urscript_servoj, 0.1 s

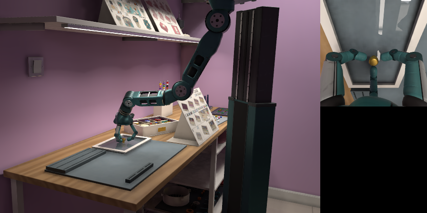R joints 34 19 65 -29 -56 -130, 437 -290 26, 0 1 -100, -29 96 0, 36, tips 0 -26 137, 23 13 136, -22 13 136. Torso joints 772. Base. Camera 780 1248 489, -33 -93 -17, -94 33 2
servoj([0.5856, 0.3394, 1.1407, -0.5145, -0.9766, -2.2630])
rq_move(193)
set_thumb([0.000, -0.026, 0.137])
set_index([0.023, 0.013, 0.136])
set_middle([-0.022, 0.013, 0.136])
set_torso([0.772])
set_base([0.000, 0.000, 0.0000])

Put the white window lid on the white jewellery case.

servoj([0.5857, 0.3385, 1.1424, -0.5144, -0.9769, -2.2636])
rq_move(221)
set_thumb([0.000, -0.016, 0.136])
set_index([0.014, 0.008, 0.136])
set_middle([-0.014, 0.008, 0.136])
set_base([0.000, 0.000, -0.0003])
